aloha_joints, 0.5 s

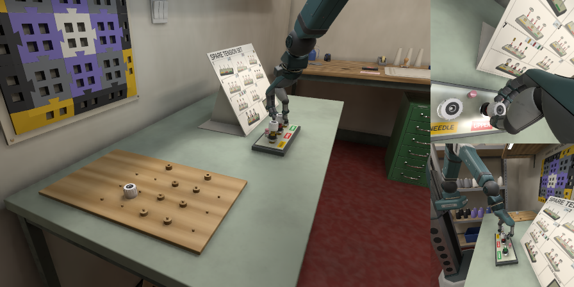R joints 53 45 93 19 -14, 419 -463 83, -25 10 -96, 72 -64 -26, 21, tips 12 28 124, 24 65 125, 6 63 125. Torso joints 655. Base. Camera 316 395 375, 32 -85 -42, -93 -36 0
[0.922, 0.781, 1.630, 0.336, -0.242, 0.22, 0.012, 0.028, 0.124, 0.024, 0.065, 0.125, 0.006, 0.063, 0.125, 0.655, 0.000, 0.000, 0.000]

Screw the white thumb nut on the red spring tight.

[0.939, 0.782, 1.632, 0.344, -0.003, 0.05, 0.019, 0.051, 0.116, 0.022, 0.056, 0.122, 0.005, 0.051, 0.120, 0.655, 0.000, 0.000, 0.000]
